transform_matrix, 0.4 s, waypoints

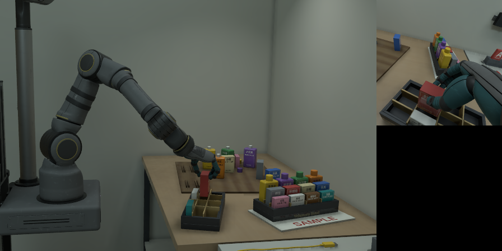R 479 -140 117, 19 46 -87, 94 -35 1, 20, tips 12 23 104, 18 55 105, 4 56 105. Base. Camera 170 -1405 470, 19 97 -16, 98 -19 2
matrix: 0.295 0.937 0.185 0.479 0.815 -0.348 0.464 -0.140 0.499 0.014 -0.866 0.117; gripper: 0.020; thumb: 0.012 0.023 0.104; index: 0.018 0.055 0.105; middle: 0.004 0.056 0.105
base: 0.000 0.000 0.000

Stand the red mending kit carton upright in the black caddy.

matrix: 0.294 0.937 0.188 0.476 0.811 -0.349 0.470 -0.140 0.506 0.014 -0.862 0.103; gripper: 0.005; thumb: 0.013 0.031 0.103; index: 0.018 0.050 0.104; middle: 0.004 0.053 0.104
